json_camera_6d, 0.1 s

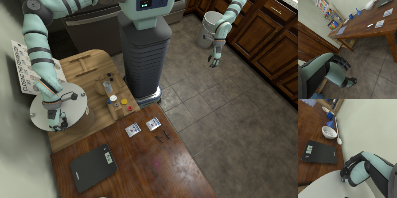R -386 118 616, -2 45 89, -20 87 -44, 17, tips 6 23 103, 18 52 105, 0 53 105. L 396 -232 866, -8 43 90, -12 -90 42, 32, tips 13 -17 104, 17 -61 105, 3 -62 105. Base. Camera 868, 7 -44 -90
{"right": {"position": [-0.386, 0.118, 0.616], "rotation": [0.979, 0.192, -0.069, -0.203, 0.873, -0.443], "gripper": 0.017, "thumb": [0.006, 0.023, 0.103], "index": [0.018, 0.052, 0.105], "middle": [0.000, 0.053, 0.105]}, "left": {"position": [0.396, -0.232, 0.866], "rotation": [-0.989, 0.078, -0.122, -0.123, -0.898, 0.422], "gripper": 0.032, "thumb": [0.013, -0.017, 0.104], "index": [0.017, -0.061, 0.105], "middle": [0.003, -0.062, 0.105]}, "base": [0.000, 0.000, 0.000]}

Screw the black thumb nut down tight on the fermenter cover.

{"right": {"position": [-0.388, 0.117, 0.616], "rotation": [0.976, 0.204, -0.075, -0.216, 0.871, -0.442], "gripper": 0.002, "thumb": [0.022, 0.067, 0.075], "index": [0.016, 0.022, 0.087], "middle": [0.004, 0.036, 0.097]}, "left": {"position": [0.396, -0.233, 0.866], "rotation": [-0.990, 0.079, -0.121, -0.123, -0.898, 0.423], "gripper": 0.033, "thumb": [0.013, -0.016, 0.104], "index": [0.017, -0.061, 0.105], "middle": [0.003, -0.062, 0.105]}, "base": [0.000, 0.000, 0.000]}
